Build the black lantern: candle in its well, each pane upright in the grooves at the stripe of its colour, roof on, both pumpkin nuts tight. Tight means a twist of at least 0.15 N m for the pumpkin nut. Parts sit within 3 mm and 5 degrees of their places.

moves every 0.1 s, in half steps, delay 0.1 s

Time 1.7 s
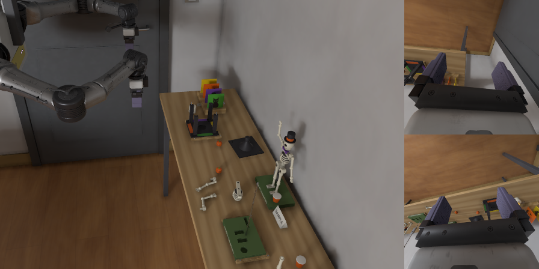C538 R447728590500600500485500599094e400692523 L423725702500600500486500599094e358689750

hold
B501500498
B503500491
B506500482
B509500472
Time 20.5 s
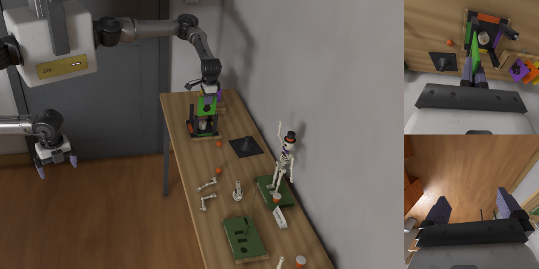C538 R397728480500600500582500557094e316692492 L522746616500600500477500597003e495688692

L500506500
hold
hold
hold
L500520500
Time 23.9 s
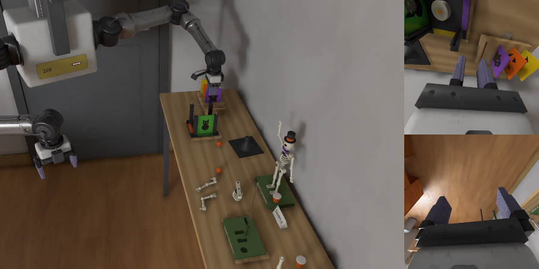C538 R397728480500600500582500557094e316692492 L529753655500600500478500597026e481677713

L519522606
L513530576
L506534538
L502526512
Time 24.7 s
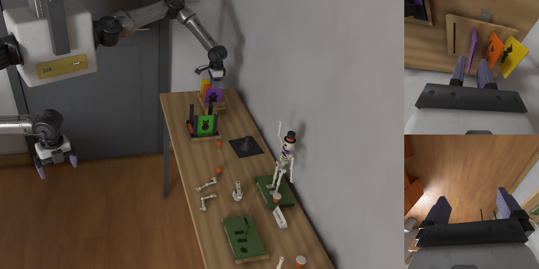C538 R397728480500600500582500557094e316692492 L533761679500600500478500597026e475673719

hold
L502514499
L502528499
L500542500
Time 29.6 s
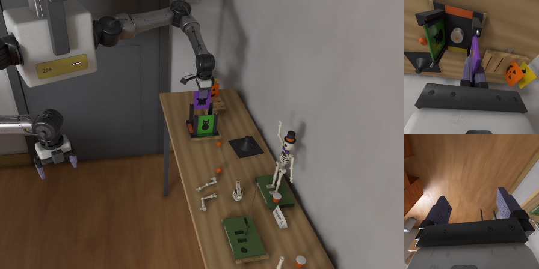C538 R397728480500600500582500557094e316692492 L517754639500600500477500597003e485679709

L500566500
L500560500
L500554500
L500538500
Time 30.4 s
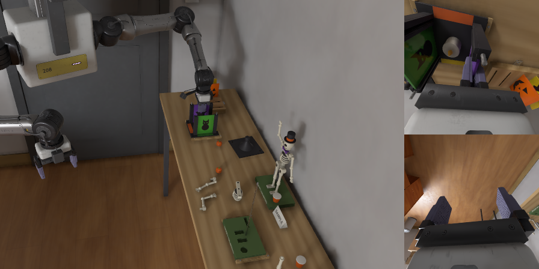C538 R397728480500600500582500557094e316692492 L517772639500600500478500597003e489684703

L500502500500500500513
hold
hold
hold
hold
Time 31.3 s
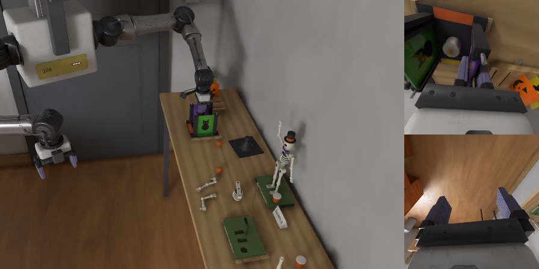C538 R397728480500600500582500557094e316692492 L517771639500600500478500597016e488684703

L501434502
L504432518
L513444544e471472539
L518462574e464472544
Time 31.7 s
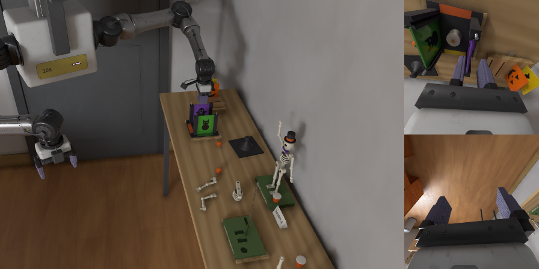C538 R397728480500600500582500557094e316692492 L518758641500600500478500597026e486680707

L525478599e454468551
L529490613
L530496614
L530500614
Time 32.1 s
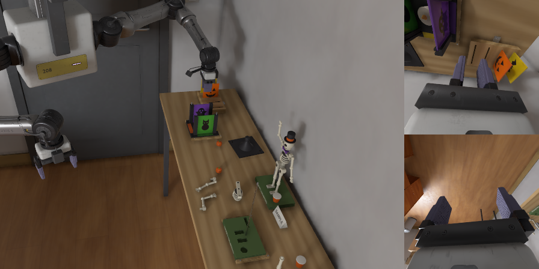C538 R397728480500600500582500557094e316693492 L523753662500600500478500597026e477673717

L529506613
L527514605
L522526590
L514532561
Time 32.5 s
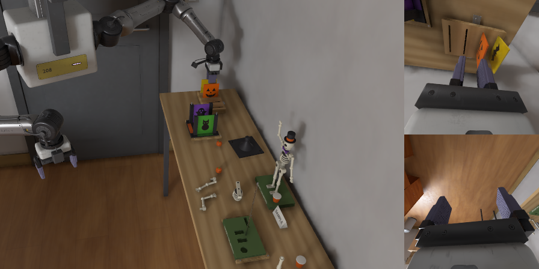C538 R397728480500600500582500557094e316693492 L529756686500600500478500597026e470668723

L507532527
L502524506
hold
L500502500
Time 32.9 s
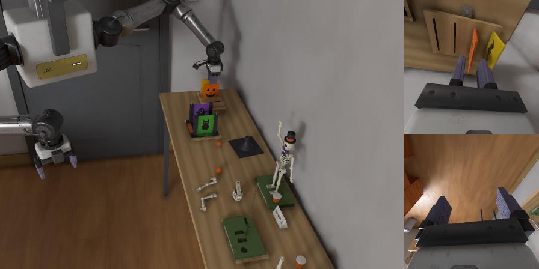C538 R397728480500600500582500557094e316693492 L531761691500600500478500597026e470669723

hold
hold
hold
L500512500
L501526502
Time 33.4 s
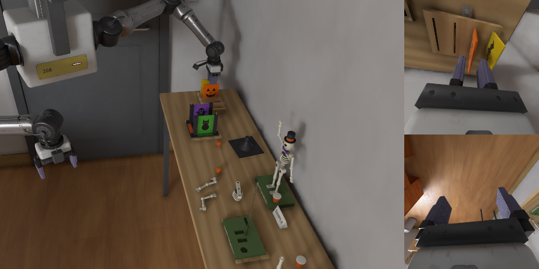C538 R397728480500600500582500557094e316693492 L531761691500600500478500597026e471669723

L500542500
L500552500
L500544500
L500530500500500500474
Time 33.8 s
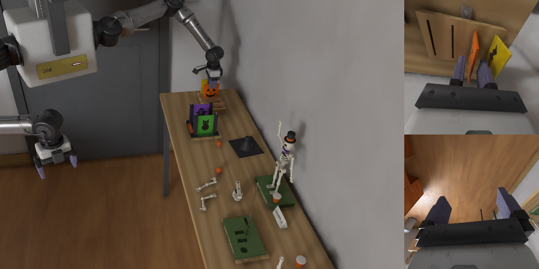C538 R397728480500600500582500557094e316693492 L531770691500600500478500597026e474672720

L501516502
L500506500
hold
hold
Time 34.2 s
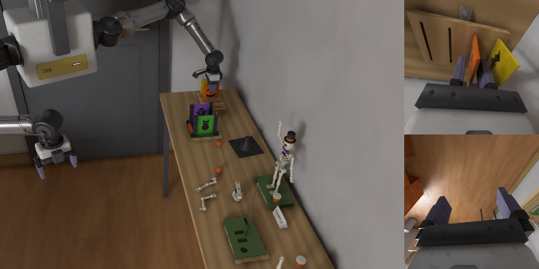C538 R397728480500600500582500557094e316693492 L531774691500600500478500597023e476674719

L500500500
hold
hold
L500482500e491498510
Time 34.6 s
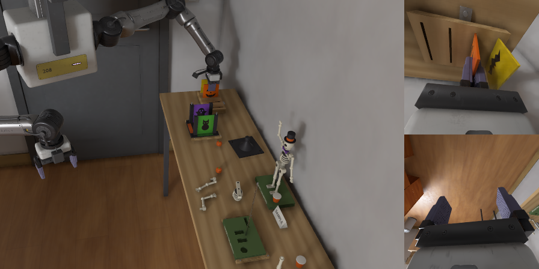C538 R397728480500600500582500557094e316693492 L531774691500600500478500597003e476674719

L500460500e482490516
L499434496500502500500e475480521
L496418487500506500500e470474523
L485416456500526500500e476476516
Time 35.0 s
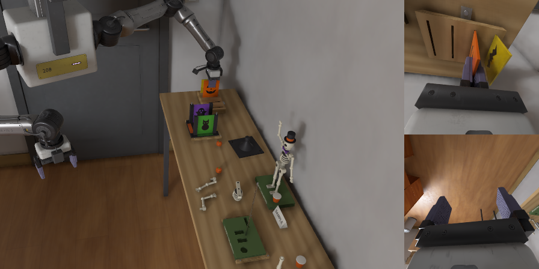C538 R397728480500600500582500557094e316692492 L531766691500600500478500598003e472671722

L475422424500550500500e486486509
L469436403500568500500
L466448399500576500500
L466458398501580502500
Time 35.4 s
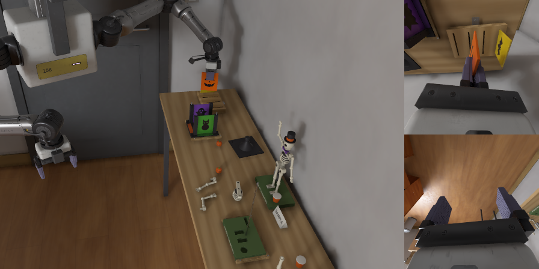C538 R397728480500600500582500557094e316693492 L526749677501600500510500599003e469668724

L466462398501580502500
L465464396498580501500
L465464396498582501500
L464468394500580500500
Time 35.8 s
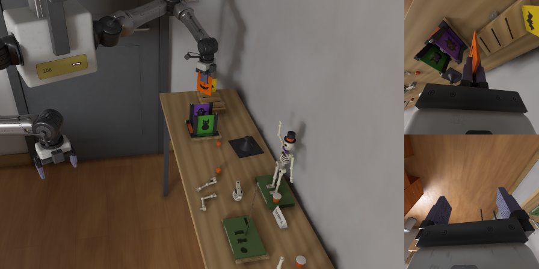C538 R397728480500600500582500557094e316692492 L519741655500600500564500577003e474670719

L464472394500576500500
L466482398500562500500
L469494409500542500500
L480512439500520500500
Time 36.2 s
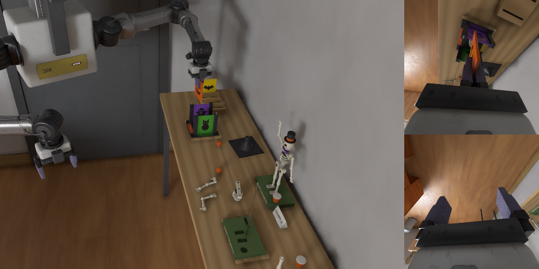C538 R397728480500600500582500557094e316692492 L511735633501600500595499532003e484677709

L490526472498506501500
L497528492
L500522500500500500500
L500512500
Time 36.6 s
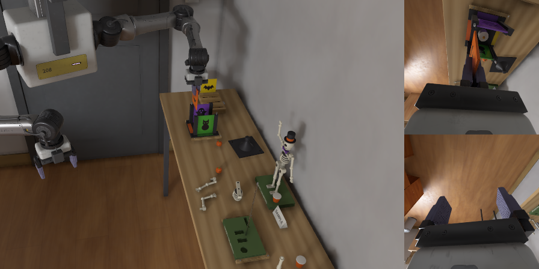C538 R397728480500600500582500557094e316692492 L508739624500600500597500523003e489682703

hold
L501500502
hold
hold
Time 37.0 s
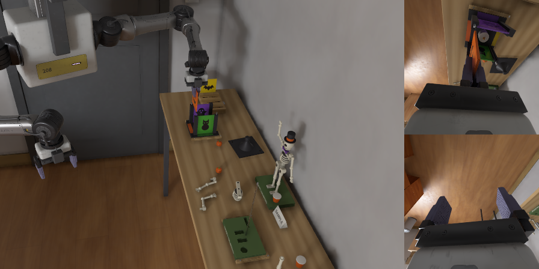C538 R397728480500600500582500557094e316692492 L508740624500600500597500523003e489682703

hold
L500514500
L500526500501500502500
L499526498
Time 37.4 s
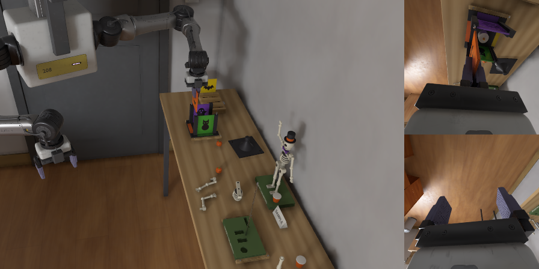C538 R397728480500600500582500557094e316692492 L508742624500600500597500523003e489682703

L502518499
L500512500
L500510500
hold
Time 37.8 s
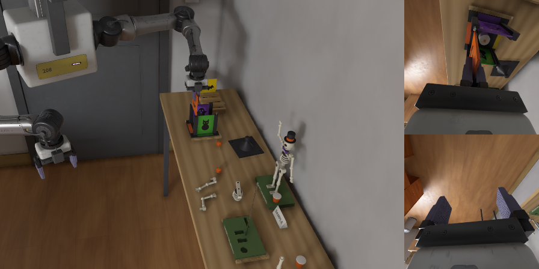C538 R397728480500600500582500557094e316692492 L508746624500600500597500523003e489683702

L500502500
hold
hold
L500514500
L500530500
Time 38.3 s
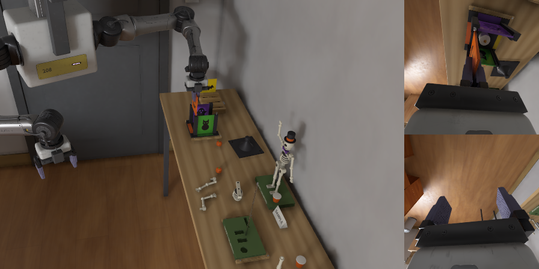C538 R397728480500600500582500557094e316692492 L508747624500600500597500523003e489683702

L500548500
L500560500
L500568500
L500566500
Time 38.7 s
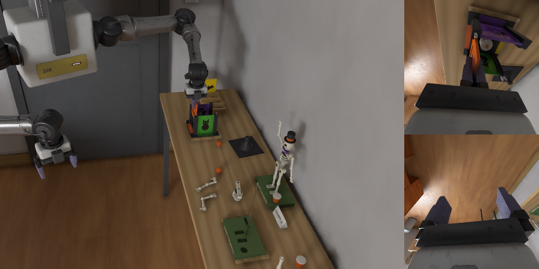C538 R397728480500600500582500557094e316692492 L508758624499600500597501523003e490685700

L500560500
L500552500
L500538500
L500522500
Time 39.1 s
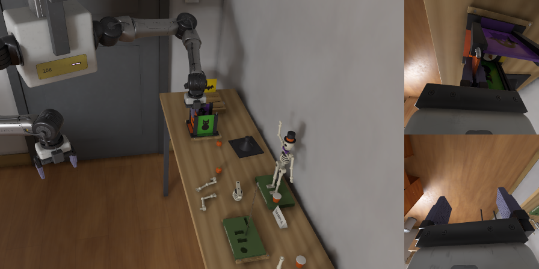C538 R397728480500600500582500557094e316692492 L508770624499600500597501523003e492690697

L500508500
hold
hold
L500500500
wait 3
L500500500500500500513
hold
hold
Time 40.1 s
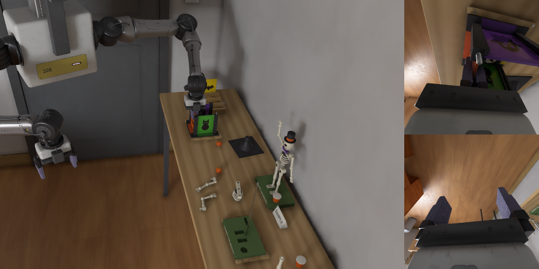C538 R397728480500600500582500557094e316693492 L508772624499600500597501523003e492691696

hold
hold
hold
hold
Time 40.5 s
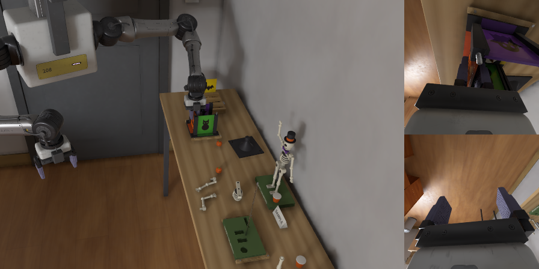C538 R397728480500600500582500557094e316692492 L508772624499600500597501523016e492691696

L500486500
L500468500500500500510
L501446502
L502430506
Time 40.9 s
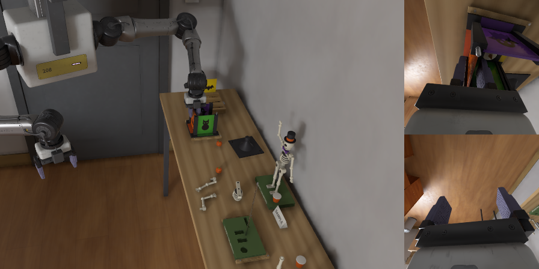C538 R397728480500600500582500557094e316692492 L508767624499600500597501523026e492689697

L509434533500490500500
L516452566500480500500
L523472594500460500500
L525486607500440500500
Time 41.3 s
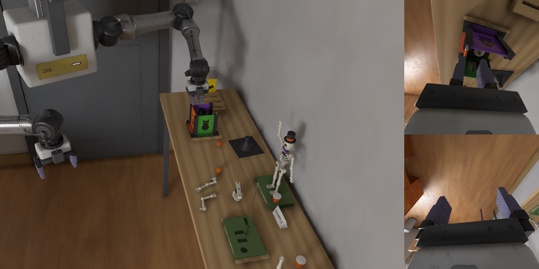C538 R397728480500600500582500557094e316692492 L511755634500600500594500533026e488681705

L527492611500428500500
L527496611500424500500e451452548
L529498611500424500500
L529500611500426500500
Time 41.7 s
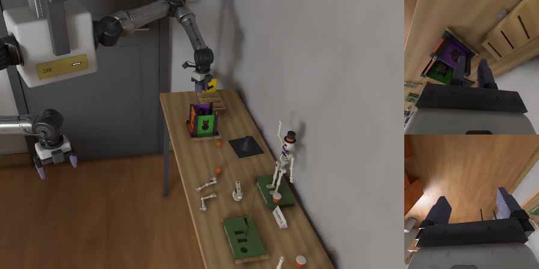C538 R397728480500600500582500557094e316693492 L516753657500600500565500576026e477669716

L527500611502426499500
L527500611502424499500
L527504613500426500500
L529508613500430500500e480494515
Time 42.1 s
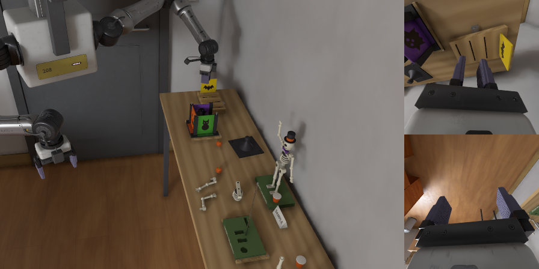C538 R397728480500600500582500557094e316693492 L522754681500600500514500599026e469662722

L526518603500444500500e485504513
L521526588500464500500
L515532556500482500500
L506532523
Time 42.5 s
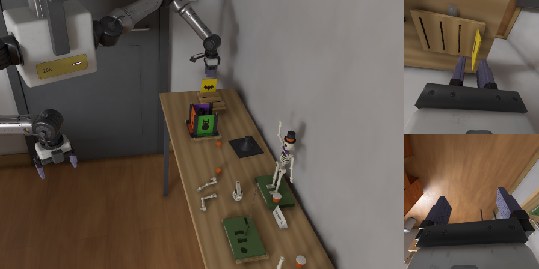C538 R397728480500600500582500557094e316692492 L527758702500600500478500598026e466662724

L501522504
L499508498
hold
hold
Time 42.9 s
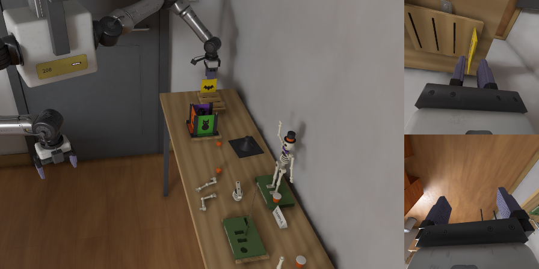C538 R397728480500600500582500557094e316692492 L528762704500600500477500597026e468664724

hold
L500512500
L500526500
L499544498
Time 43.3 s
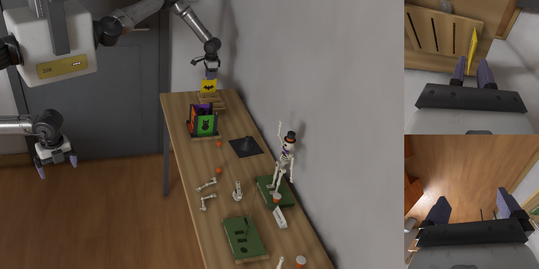C538 R397728480500600500582500557094e316692492 L528763704500600500477500597026e468664724

L499552498
L500544500
L500528500502502499474
L501514502
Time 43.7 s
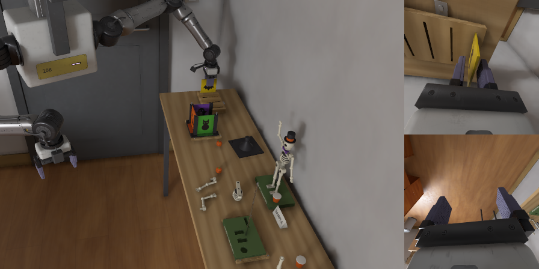C538 R397728480500600500582500557094e316692492 L528772704500600500477500597026e472668721

L500506500500500500500
L500502500
hold
hold
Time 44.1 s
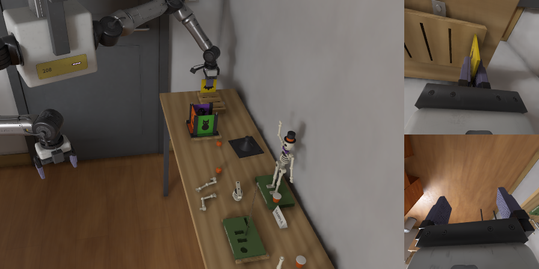C538 R397728480500600500582500557094e316692492 L528774704500600500478500597004e473669720

hold
hold
L500484500
L500464500
L500444500
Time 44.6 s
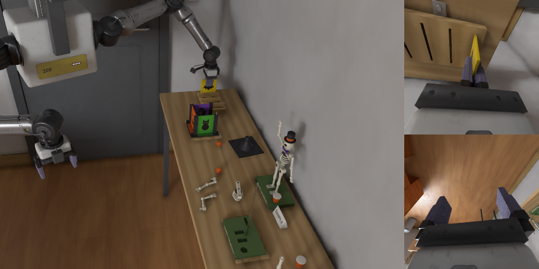C538 R397728480500600500582500557094e316692492 L528773703500600500478500597003e473669721

L499434492500502500500
L501430464500514500500
L504434431500530500500
L506444410500550500500
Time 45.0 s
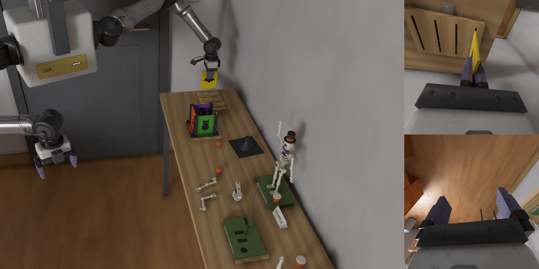C538 R397728480500600500582500557094e316692492 L528759700500600500482500598003e468663723

L505452401500566500500e514510491
L504458398501572502500e520520489
L504460398498574501500
L506462397498574501500
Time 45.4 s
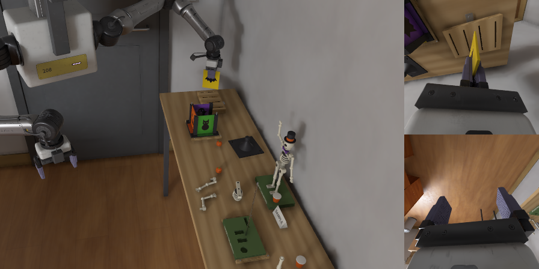C538 R397728480500600500582500557094e316692492 L529748680500600501526499597003e470664722

L506462397500574500500
L506464399500574500500
L504466398500574500500
L504468393500572500500
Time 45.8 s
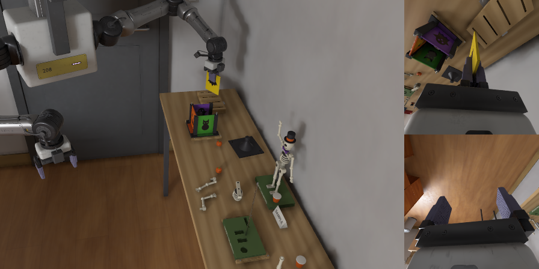C538 R397728480500600500582500557094e316692492 L530740658500600500573500569003e478669716

L504472393500568500500
L506486403500548500500
L503500421500528500500
L501516453500512500500
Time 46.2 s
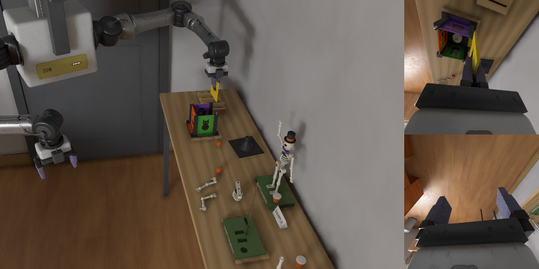C538 R397728480500600500582500557094e316692492 L531735636500600500596500528003e488679705

L501526483
L502526499
L500520500498500501500
hold
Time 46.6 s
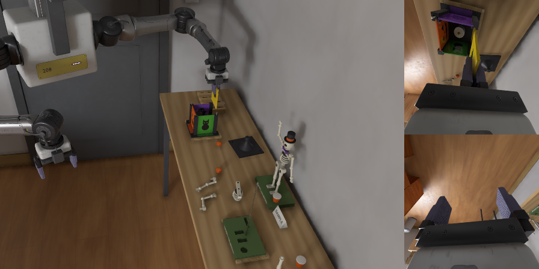C538 R397728480500600500582500557094e316692492 L531739630500600501597500523003e491683700

L500502500500500500500
hold
hold
L500500500
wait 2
L500514500
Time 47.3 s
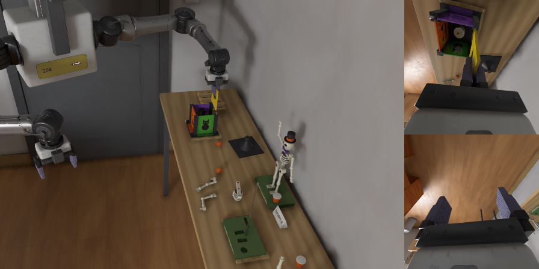C538 R397728480500600500582500557094e316692492 L531740630500600500597500523003e491683700

L502528499
L500528500
L500518500
L500510500
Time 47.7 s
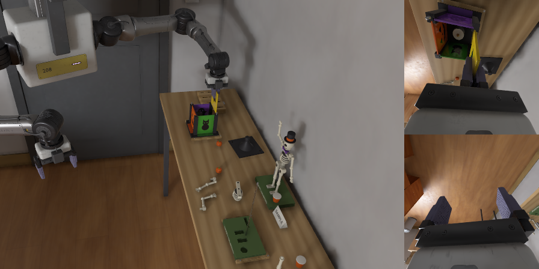C538 R397728480500600500582500557094e316692492 L531745630500600500597500523003e491684699

L500510500
hold
hold
hold
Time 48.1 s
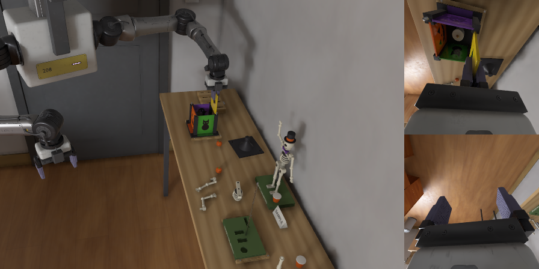C538 R397728480500600500582500557094e316692492 L531747630500600500597500523003e491685699

L500514500
L500530500
L500548500
L502560499
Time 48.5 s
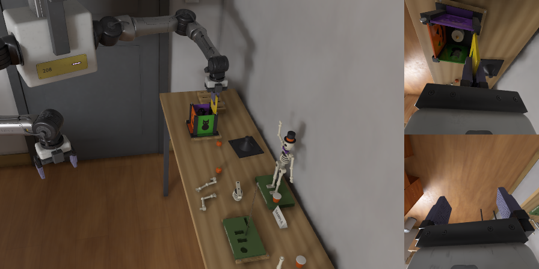C538 R397728480500600500582500557094e316692492 L531750630500600500597500523003e491686699

L500568500
L500566500
L500560500
L500554500
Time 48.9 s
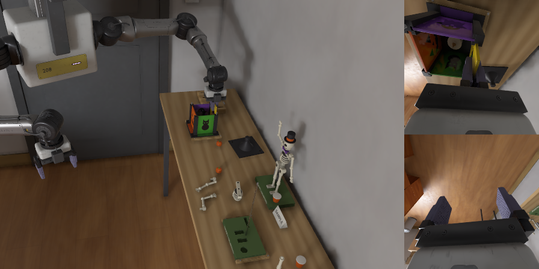C538 R397728480500600500582500557094e316692492 L531763630500600500597500523003e492690696

L500536500
L500520500
L500508500
hold
